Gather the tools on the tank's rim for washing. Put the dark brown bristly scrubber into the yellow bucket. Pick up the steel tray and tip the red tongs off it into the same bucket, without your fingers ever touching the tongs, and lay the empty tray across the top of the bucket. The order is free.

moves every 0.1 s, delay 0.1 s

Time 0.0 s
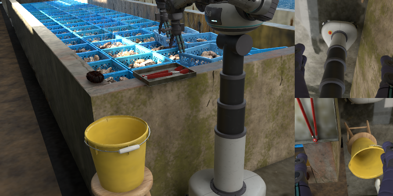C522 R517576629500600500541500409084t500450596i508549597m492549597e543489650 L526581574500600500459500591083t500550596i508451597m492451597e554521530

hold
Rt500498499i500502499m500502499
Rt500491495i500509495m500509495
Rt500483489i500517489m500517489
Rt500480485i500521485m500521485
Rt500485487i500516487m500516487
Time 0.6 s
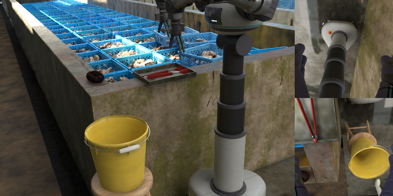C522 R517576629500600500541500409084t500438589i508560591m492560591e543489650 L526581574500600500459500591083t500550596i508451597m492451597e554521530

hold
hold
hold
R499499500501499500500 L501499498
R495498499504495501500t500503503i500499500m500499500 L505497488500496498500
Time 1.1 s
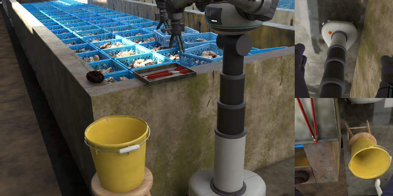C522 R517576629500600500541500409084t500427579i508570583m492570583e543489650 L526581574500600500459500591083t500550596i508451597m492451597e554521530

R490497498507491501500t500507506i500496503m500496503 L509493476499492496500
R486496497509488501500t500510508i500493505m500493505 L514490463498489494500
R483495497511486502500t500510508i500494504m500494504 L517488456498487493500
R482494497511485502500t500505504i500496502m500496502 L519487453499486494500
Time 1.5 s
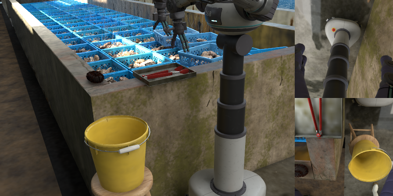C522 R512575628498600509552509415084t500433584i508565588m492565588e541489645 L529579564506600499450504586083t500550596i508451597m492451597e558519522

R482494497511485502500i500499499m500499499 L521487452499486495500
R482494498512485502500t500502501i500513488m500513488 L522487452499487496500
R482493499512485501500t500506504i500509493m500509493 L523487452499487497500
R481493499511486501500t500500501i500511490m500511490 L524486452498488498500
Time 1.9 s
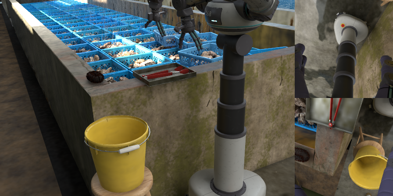C522 R504572628492596526569524432084t500439589i508561591m492561591e538490638 L537573543513599499433510574083t500550596i508451597m492451597e572517508

R481493499511486502500t500500501i500503497m500503497 L525486453498488500500
R480493500512485502500t500499499i500497501m500497501 L526487454499488503500
R480493500512485501500i500493505m500493505 L526487455499489504500
R480492501512486501500i500494503m500494503 L527487455499489505500
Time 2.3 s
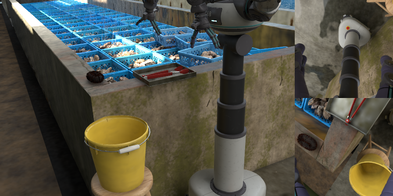C522 R495569628484590540582535454084t500440590i508567586m492567586e536491632 L547567522513599500420510560083t500550596i508451597m492451597e592519498

R479492502512486501500 L527487455499489506500
R478492502512486501500t500502501i500505495m500505495 L527488458499489506500
R477491502512486501500t500500501i500499500m500499500 L525489462499489505500
R477490504513486501500t500499500 L518492471499491504500
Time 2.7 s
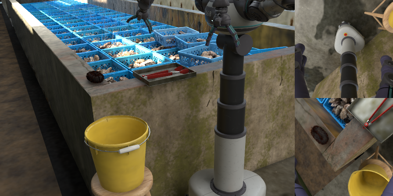C522 R486565629473582551589542480084t500441590i508561589m492561589e533493628 L559562502504600501411503545083t500550596i508451597m492451597e611526494

R476489505513487501500 L510495482499493502500
R475489506513487500500 L505497492499496501500
R474489506513487500500
R472487508514487500500
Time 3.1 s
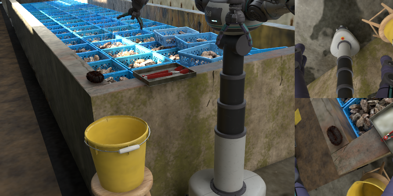C522 R475561631462571559590543507084t500440590i508560590m492560590e531496625 L564559493500600500407500536083t500550596i508451597m492451597e617531494

R471486510515488500500
R470486511515489500500
R469486511514489499500
R469487512514489499500
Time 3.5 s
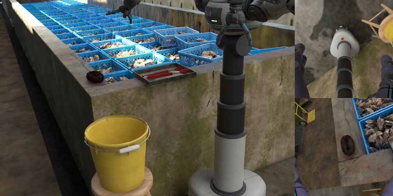C522 R462555636451557566587537532084t500440590i508559590m492559590e527499623 L564559493500600500407500536083t500550596i508451597m492451597e617531494

R468488513515489500500
R468490514515488500500
R468493515515488499500
R469498516514489499500
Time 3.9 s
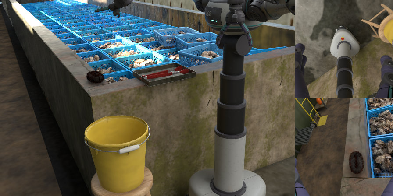C522 R448549642440543567580526554084t500440590i508559590m492559590e522505624 L564559493500600500407500536083t500550596i508451597m492451597e617531494

R470502517513489500500
R475506515510491500500
R482508512507493500500
R491506507
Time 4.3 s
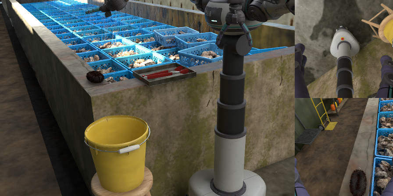C522 R435550650431532565571512570084t500440590i508559590m492559590e516513627 L564559493500600500407500536083t500550596i508451597m492451597e617531494

R498502503501499500500
hold
hold
hold
R500502500e500502503 L500501500
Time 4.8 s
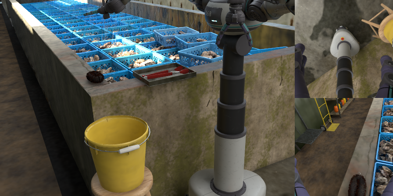C522 R433551651429530563568510572084t500440590i508559590m492559590e514515627 L564559493500600500407500536083t500550596i508451597m492451597e617531494

R500505500e500505503 L500505500e499507500
R500509500e500509502 L500510500e499511500
R501513500e500514501 L500514500e500514500
R501517500e500518500 L500517500e500518500
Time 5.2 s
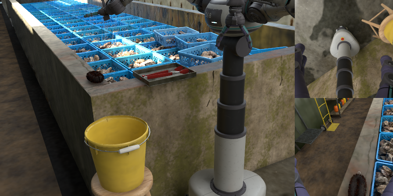C522 R433554651428530563568510572084t500440590i508559590m492559590e514518628 L564562493500600500407500536083t500550596i508451597m492451597e617534494

R500520500e500521499 L500519501e500521500
R500524500e499523499 L500523501e500522500
R500527500e499524499 L500527500e501524500
R500524500e499522500 L501524500e501522500
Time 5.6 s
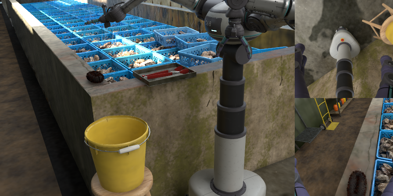C522 R433563651429530563568510572084t500440590i508559590m492559590e514527628 L563571493500600500407500536083t500550596i508451597m492451597e617542494

R500520500e500520500 L501520500e500520500
R501519500e500520500 L500519500e500520500
R500520500e500521500 L500520500e499521500
R500521500e500521500 L500520500e500521500
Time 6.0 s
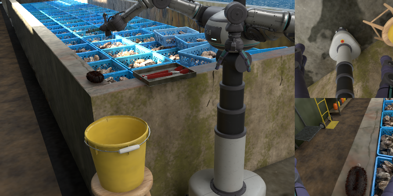C522 R433573651429530563568510572084t500440590i508559590m492559590e514536628 L564581493500600500407500536083t500550596i508451597m492451597e618552494

R500521501e500521500 L500521500e500521500
R500520501e500520500 L500520500e500520500
R500519500e500519500 L500519500e500519500
R501518500e500518500 L501518500e500519500
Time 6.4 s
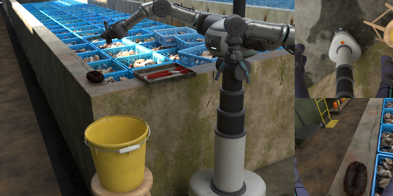C522 R433582651429530563568510572084t500440590i508559590m492559590e514546628 L563590493500600500407500536083t500550596i508451597m492451597e617561494

R501518500e501519500 L501518500e500519500
R500520500e500521500 L500520500e500520500
R500520500e500521500 L500520500e499520500
R500520500e500521500 L500521501e500521500
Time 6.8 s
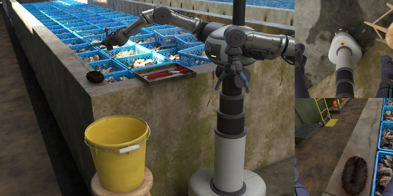C522 R433591651429530563568510572084t500440590i508559590m492559590e514554628 L564599493500600500407500536083t500550596i508451597m492451597e617570494

R500521500e500521500 L500521501e500522500
R500520500e500520500 L500520500e500520500
R500520500e500520500 L500520500e500520500
R501520500e500520500 L500520500e500520500
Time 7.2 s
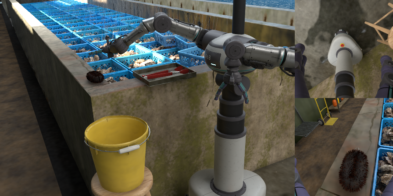C522 R433600651429530563568510572084t500440590i508559590m492559590e514563628 L564608493500600500407500536083t500550596i508451597m492451597e617579494

R500520500e500520500 L501520500e500521500
R500518500e500519500 L501518500e500519500
R500519501e500519500 L500519500e500519500
R500519501e500519500 L500519500e499519500
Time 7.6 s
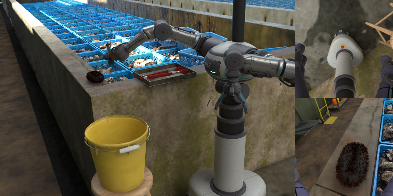C522 R433609651429530563568510572084t500440590i508559590m492559590e514572628 L564617493500600500407500536083t500550596i508451597m492451597e618588494

R500519500e500519500 L500519500e500519500
R501518500e500518500 L500518500e500518500
R501517500e500518500 L500517500e500518500
R500518500e500519500 L500518500e500519500
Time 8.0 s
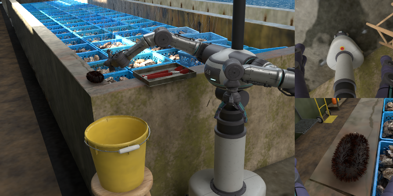C522 R433617651429530563568510572084t500440590i508559590m492559590e514580628 L564625493500600500407500536083t500550596i508451597m492451597e617596494

R500518500e500519500 L500518500e500519500
R500515500e501517501 L500514500e499518500
R500510500e501513501 L501510501e499514500
R500506500e501508501 L500506501e500508500
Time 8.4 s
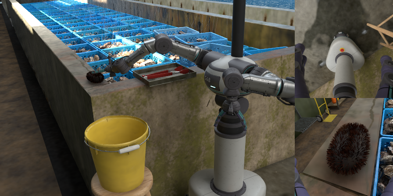C522 R433625651429530563568510572084t500440590i508559590m492559590e514588628 L564633493500600500407500536083t500550596i508451597m492451597e617604494

hold
L500501500
hold
hold
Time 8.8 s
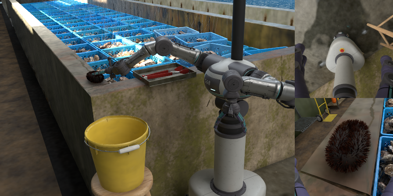C522 R433626651429530563568510572084t500440590i508559590m492559590e514590628 L563634493500600500407500536083t500550596i508451597m492451597e617606494

R500501501
R496505505
R491509509
R488512511500501500500
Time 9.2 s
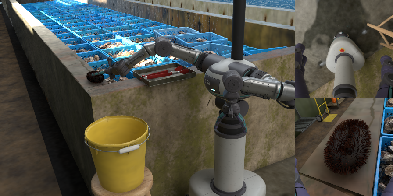C522 R432628653429530563568510572084t500440590i508559590m492559590e514592629 L564634493500600500407500536083t500550596i508451597m492451597e617606494

R487514511501501500500t500501501i500499501m500499501
R486515512
R486514512t500503502i500499501m500499501
R488512511i500497502m500497502
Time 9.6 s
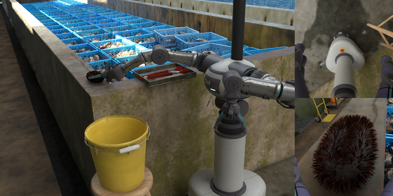C522 R426634658429529564569509572084t500441591i508559591m492559591e510602632 L564634493500600500407500536083t500550596i508451597m492451597e617606494

R491510509
R495506505i500498501m500498501
hold
hold
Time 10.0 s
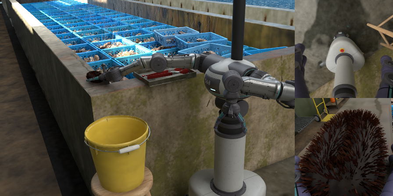C522 R423637661429529564569509572084t500443592i508556593m492556593e508613634 L564634493500600500407500536083t500550596i508451597m492451597e617606494

Rt500504502i500498501m500498501
Rt500507504i500495503m500495503
R500500500
Ri500496503m500496503
Rt500498499i500495502m500495502
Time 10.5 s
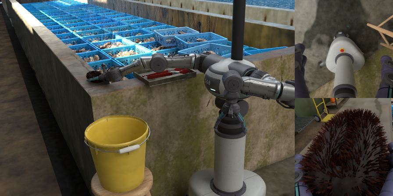C522 R423637661429529564569509572084t500448595i508553595m492553595e508613634 L564634493500600500407500536083t500550596i508451597m492451597e617606494

Rt500497498i500499500m500494501
Rm500494500
Ri500501499m500495500
Rm500495500
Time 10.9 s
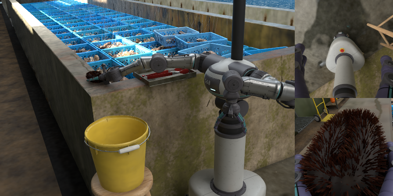C522 R423637661429529564569509572084t500446594i508551595m492545597e508613634 L563634493500600500407500536083t500550596i508451597m492451597e617606494

Ri500502500m500495500
Ri500502499m500495500
Rm500495500
Rm500495500
Rt500507503i500498501m500498500
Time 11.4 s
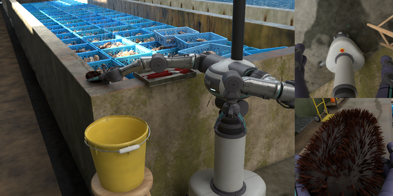C522 R423637661429529564569509572084t500446593i508553595m492539597e508613634 L563634493500600500407500536083t500550596i508451597m492451597e617606494

Rt500512505i500494503m500496501
Rt500516505i500491504m500492501
R500498500i500491503m500488501
R502489499i500492503m500485501
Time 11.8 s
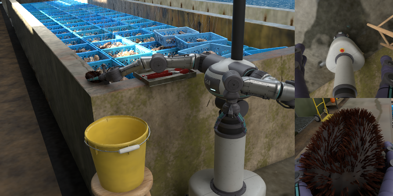C522 R423637661429529564569509572077t500455597i508548597m492538597e508613634 L564634493500600500407500536083t500550596i508451597m492451597e617606494

R504478497t500509501m500483500
R506474496i500493502
R505476496m500486500
R503485497i500495502
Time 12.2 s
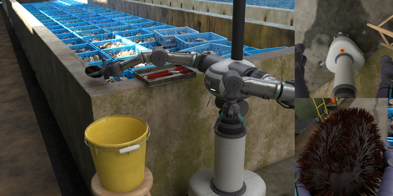C522 R425629660429529564569509572076t500454596i508545598m492536597e509605634 L563634493500600500407500536083t500550596i508451597m492451597e617606494

hold
hold
hold
R501495498500496498500
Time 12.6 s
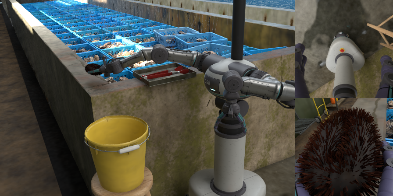C522 R425626659429529564569509572076t500454596i508546598m492536597e510601634 L563634493500600500407500536083t500550596i508451597m492451597e617606494

R502491495499492496500
R506490487499489496500
R509492478499486496500
R511495469498483497500e514472497
